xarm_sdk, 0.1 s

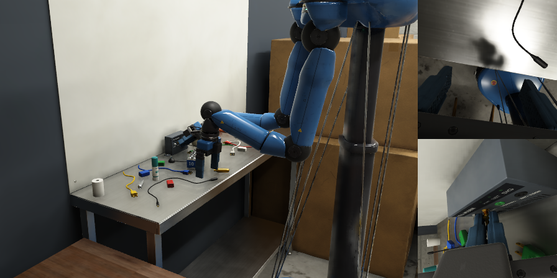R 609 -301 52, 82 27 -50, -27 -59 -76, 7. L 437 119 82, 7 -3 -100, -42 -91 0, 94. Base. Camera 277 1482 606, 11 -95 -28, -99 -11 0
right.set_servo_cartesian([608.6, -300.9, 52.0, -123.2, -24.3, -56.4])
right.set_gripper_position(68)
left.set_servo_cartesian([437.3, 119.2, 81.7, -180.0, -4.4, -25.0])
left.set_gripper_position(850)
base.move(0.0, 0.0, 0.0)

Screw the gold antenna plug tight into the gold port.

right.set_servo_cartesian([609.3, -300.5, 49.7, -116.8, -19.9, -59.4])
right.set_gripper_position(203)
left.set_servo_cartesian([438.0, 119.8, 81.2, -180.0, -4.3, -25.0])
